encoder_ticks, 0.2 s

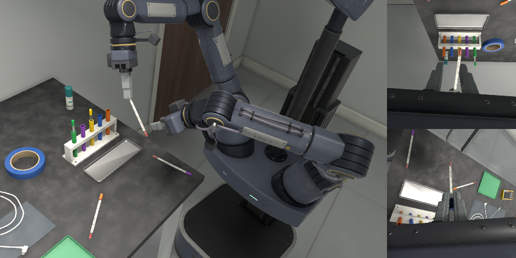R joints 40 15 42 67 -1 90 48, 480 -291 283, 21 47 -86, 72 52 46, 7. L joints -9 42 51 76 -21 52 -33, 456 -177 245, 8 -72 -69, 100 8 3, 28. Torso joints 357. Camera 1000 325 907, -61 -43 -67, -69 71 17
2508,2216,2530,2805,2032,3072,2595,7,1944,2521,2624,2914,1814,2640,1675,28,357

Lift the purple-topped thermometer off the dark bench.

2485,2216,2544,2751,1880,3109,2509,0,1923,2456,2582,3028,1790,2617,1762,28,356
